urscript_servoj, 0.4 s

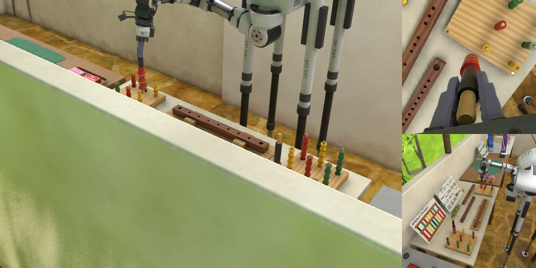R joints 93 102 -73 103 -84 98 -123, 629 -331 296, 12 -13 -98, -70 -71 1, 21. Torso joints 683. Base. Camera 1873 991 1139, -64 -52 -57, -63 78 0
servoj([1.6235, 1.7723, -1.2824, 1.8040, -1.4582, 1.7065, -2.1483])
rq_move(207)
set_torso([0.683])
set_base([0.000, 0.000, 0.0000])

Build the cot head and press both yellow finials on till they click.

servoj([1.7242, 1.7933, -1.1702, 2.0995, -1.3342, 1.7351, -1.9272])
rq_move(255)
set_base([0.000, 0.000, -0.0001])
